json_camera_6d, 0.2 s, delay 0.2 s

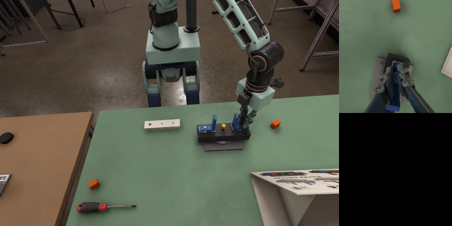R 282 32 717, 10 63 77, 50 63 -59, 10. Base. Camera 705, -10 -63 -77
{"arm": {"position": [0.282, 0.032, 0.717], "rotation": [0.862, -0.441, 0.250, 0.496, 0.635, -0.593], "gripper": 0.010}, "base": [0.000, 0.000, 0.000]}

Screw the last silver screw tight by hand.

{"arm": {"position": [0.283, 0.039, 0.715], "rotation": [0.907, 0.255, -0.336, -0.409, 0.729, -0.549], "gripper": 0.000}, "base": [0.000, 0.000, 0.000]}
